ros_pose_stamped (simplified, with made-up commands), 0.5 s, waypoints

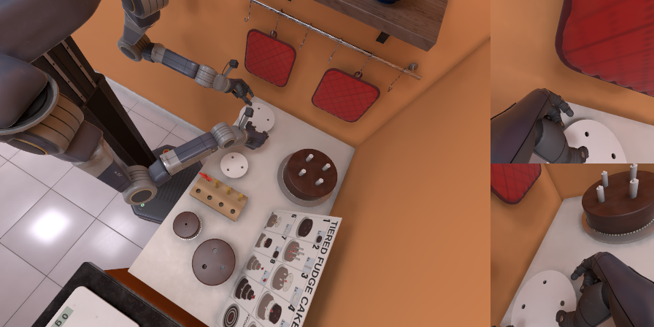R 463 161 76, -6 81 -59, 93 -16 -32, 36, tips 15 12 124, 15 81 126, 6 43 74, -10 40 66, -21 39 59. L 398 302 72, 80 -15 -58, 6 -94 33, 35, tips 15 -12 125, 15 -81 125, 6 -43 74, -10 -40 66, -21 -39 59. Base. Camera 461 -346 851, -1 40 -92, 96 25 10
right_pose: {position: {x: 0.4626, y: 0.1608, z: 0.0757}, orientation: {x: -0.725, y: -0.518, z: -0.235, w: 0.389}}
right_gripper: {position: 0.0359}
right_thumb: {thumb_x: 0.0152, thumb_y: 0.0116, thumb_z: 0.1243}
right_index: {index_x: 0.0153, index_y: 0.0815, index_z: 0.1255}
right_middle: {middle_x: 0.0061, middle_y: 0.0434, middle_z: 0.0739}
right_ring: {ring_x: -0.0095, ring_y: 0.0403, ring_z: 0.0656}
right_little: {little_x: -0.0210, little_y: 0.0392, little_z: 0.0593}
left_pose: {position: {x: 0.3981, y: 0.3024, z: 0.0721}, orientation: {x: 0.883, y: 0.104, z: 0.436, w: 0.138}}
left_gripper: {position: 0.0354}
left_thumb: {thumb_x: 0.0153, thumb_y: -0.0121, thumb_z: 0.1246}
left_index: {index_x: 0.0151, index_y: -0.0815, index_z: 0.1254}
left_middle: {middle_x: 0.0063, middle_y: -0.0434, middle_z: 0.0739}
left_ring: {ring_x: -0.0099, ring_y: -0.0399, ring_z: 0.0659}
left_little: {little_x: -0.0214, little_y: -0.0392, little_z: 0.0594}
base: {forward: 0.0000, left: 0.0000, turn_left: 0.000}

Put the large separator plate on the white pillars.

right_pose: {position: {x: 0.4589, y: 0.1679, z: 0.0451}, orientation: {x: -0.725, y: -0.517, z: -0.235, w: 0.389}}
right_thumb: {thumb_x: 0.0153, thumb_y: 0.0122, thumb_z: 0.1243}
right_index: {index_x: 0.0153, index_y: 0.0809, index_z: 0.1255}
right_middle: {middle_x: 0.0060, middle_y: 0.0434, middle_z: 0.0740}
right_ring: {ring_x: -0.0096, ring_y: 0.0405, ring_z: 0.0649}
right_little: {little_x: -0.0208, little_y: 0.0392, little_z: 0.0593}
left_pose: {position: {x: 0.4019, y: 0.2944, z: 0.0407}, orientation: {x: 0.883, y: 0.104, z: 0.436, w: 0.138}}
left_gripper: {position: 0.0350}
left_thumb: {thumb_x: 0.0153, thumb_y: -0.0120, thumb_z: 0.1246}
left_index: {index_x: 0.0152, index_y: -0.0819, index_z: 0.1255}
left_middle: {middle_x: 0.0063, middle_y: -0.0434, middle_z: 0.0746}
left_ring: {ring_x: -0.0099, ring_y: -0.0399, ring_z: 0.0656}
left_little: {little_x: -0.0211, little_y: -0.0392, little_z: 0.0594}
